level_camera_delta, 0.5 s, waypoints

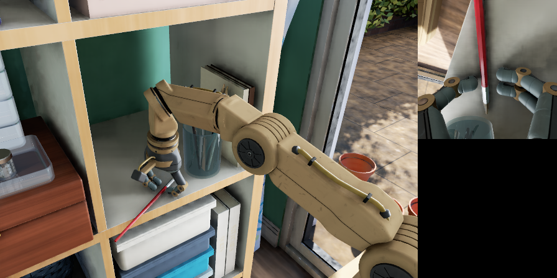R -86 512 606, -6 99 10, -90 -10 44, 19, tips 0 -17 108, 10 16 109, -10 16 109. Camera 514, 1 53 85, 100 -3 0

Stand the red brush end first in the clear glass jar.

R501505500499498500501t500499500i500500500m500500500
